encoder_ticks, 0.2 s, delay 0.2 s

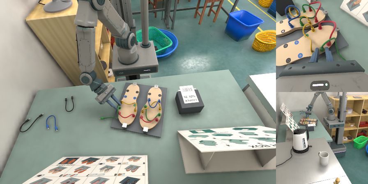R joints 29 25 0 126 68 46 -139, 500 -75 849, 42 54 -73, 79 -61 0, 22. Torso joints 423. Camera 884 64 1516, -57 -2 -82, 8 99 -8
2378,2333,2045,3482,2827,2574,468,22,423

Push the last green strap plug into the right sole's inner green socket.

2334,2297,2005,3431,2669,2584,609,25,423
